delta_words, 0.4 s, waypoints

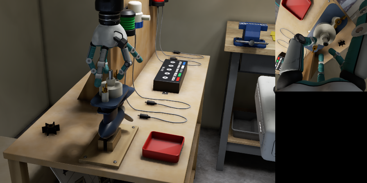R -74 378 948, 0 100 0, -87 0 50, 50, tips 0 -33 147, 113 -36 129, 19 26 146, -19 27 146, -113 -36 129. Base. Camera 606, 1 42 91, 100 -2 0

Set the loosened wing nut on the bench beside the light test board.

R right 17 up 1 away 14 ccw 7 open 1t500500500i499500500m500499499r500499499l501500500 B500500500
